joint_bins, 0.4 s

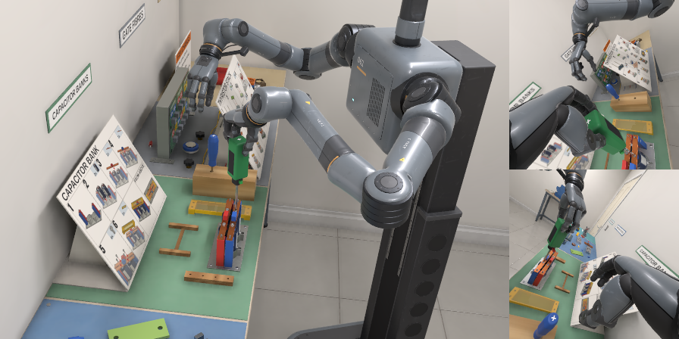R joints 4 55 10 124 88 -76 -25, 500 -266 301, 11 18 -98, 56 80 21, 59, tips 17 9 124, 27 84 125, 6 84 125, -13 40 66. L joints 50 59 -51 134 70 -55 11, 451 -18 303, 5 -14 -99, -33 93 -15, 36, tips 16 -21 123, 26 -72 125, 6 -73 124, -13 -42 56. Torso joints 804. Base. Camera 799 1281 1056, -25 -82 -52, -97 25 6

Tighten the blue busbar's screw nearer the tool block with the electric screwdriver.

128 128 128 128 128 128 128 157 128 128 128 128 128 128 128 128 128 128 128 128 128 128 128 128 128 128 128 56 128 128 128 128 128 128 128 128 128 128 128 128 128 128 128 128
